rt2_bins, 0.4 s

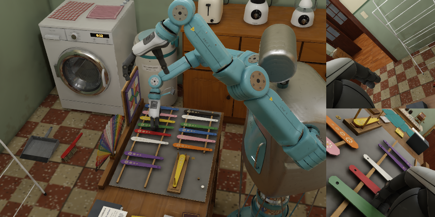R 490 -379 29, -1 3 -100, 33 94 3, 19, tips 15 29 124, 24 62 126, 6 63 125. L 534 51 636, 0 0 -100, -100 0 0, 96, tips 15 12 123, 21 -106 124, 4 -106 125. Base. Camera 574 944 1225, -7 -77 -63, -99 12 -4

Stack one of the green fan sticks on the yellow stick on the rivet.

0 124 147 176 128 128 128 247 128 129 128 127 126 127 128 127 128 128 128 128 128 128 128 0 128 128 128 128 128 128 128 128 128 128 128 128
